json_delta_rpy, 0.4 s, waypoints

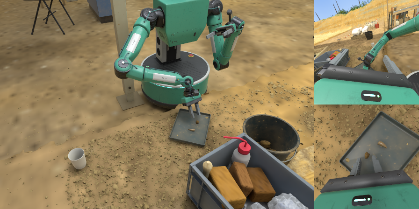R 615 -190 307, 53 5 -85, 11 -99 0, 34. L 415 33 679, 29 -95 -7, -88 -24 -42, 110. Camera 1401 -786 1205, -70 31 -65, 42 91 -2

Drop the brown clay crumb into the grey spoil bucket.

{"right": {"position": {"x": 21.5, "y": 2.2, "z": -33.5}, "rotation": {"roll": 0.2, "pitch": -0.1, "yaw": 0.0}}, "left": {"position": {"x": 0.1, "y": 0.0, "z": -0.1}, "rotation": {"roll": 0.0, "pitch": -0.1, "yaw": 0.0}}}
